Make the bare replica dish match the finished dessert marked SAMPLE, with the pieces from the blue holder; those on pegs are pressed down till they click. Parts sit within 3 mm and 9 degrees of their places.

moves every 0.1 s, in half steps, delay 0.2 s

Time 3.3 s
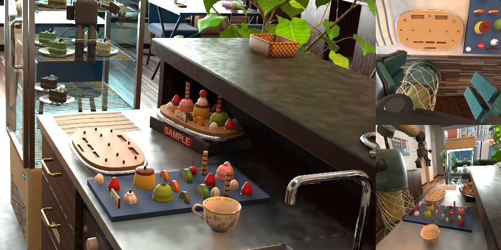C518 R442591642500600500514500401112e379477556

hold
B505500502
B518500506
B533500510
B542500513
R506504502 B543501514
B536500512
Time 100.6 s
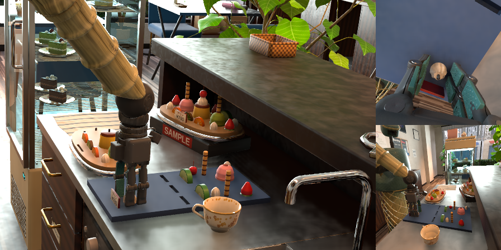C518 R479657581501600500552499414039e420516519

hold
hold
R500496502
R498482502
R497468506
R493452521500498500500
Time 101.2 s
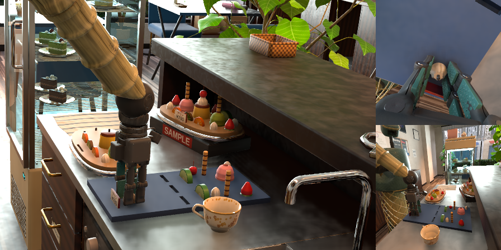C518 R479657581501600500552499414028e420515519

R489442540e483474508
R482444561500496502500e493472523
R479450580500494502500e503468540
R474460592500494500500e511468553
R473470599500494500500e518472560
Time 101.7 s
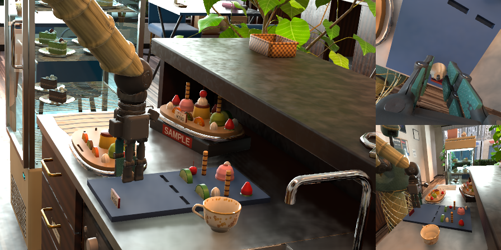C518 R476642592500600500554500416028e417507524

R471478601500494500500e523476565
R471486601500494502500e524480569
R471488601502494502500e522484572
R471490601502494500500e522486572
R470492603502492500500e522488576
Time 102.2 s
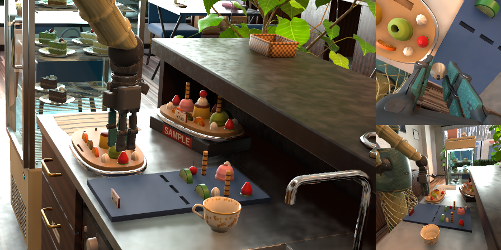C518 R469636616501600499558499419028e421501540

R472494603502492500500e521490580
R473496601502494500500e521494580
R473502597502494502500e521498578
R477508582e518504570
R483512567502496500500e516508556
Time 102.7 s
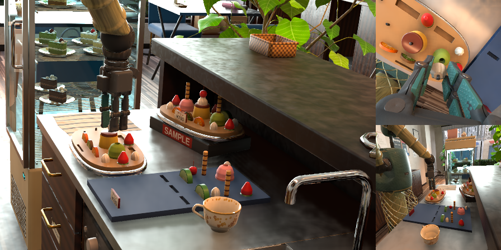C518 R462634645501600499563499423028e427497562

R490518542
R495520519
R499514504
hold
hold
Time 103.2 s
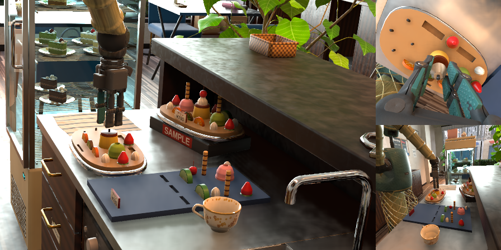C518 R458638660501600500566499424028e431498577

hold
R500504500
R500508500
R500512502
R500512502
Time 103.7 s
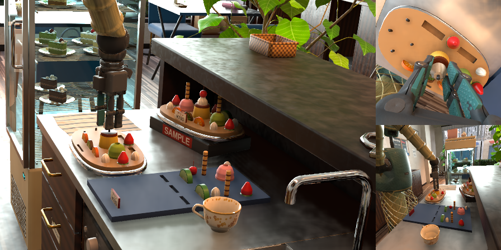C518 R458639660501600500566500424028e431499577

R500514500
R500522500
R500528500
R500520502
hold
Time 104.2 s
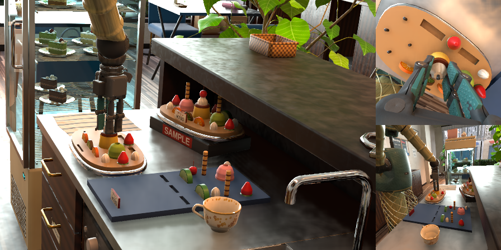C518 R458643660500600500565500424028e433500579

hold
R500506500e504506497
R498496500e499502492
R498494500
hold
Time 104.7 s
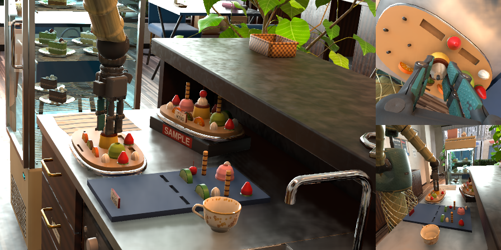C518 R458643660501600500565500424028e433500579

R498492502
hold
R498492502500498500515
hold
hold
hold
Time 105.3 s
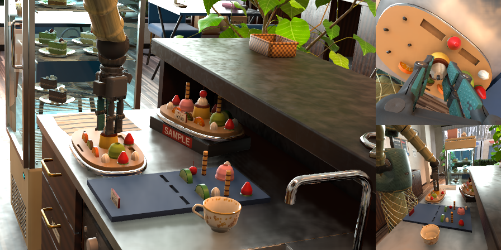C518 R458642660501600500566500425043e432500578

hold
hold
R500496500
R500484500
R501470496
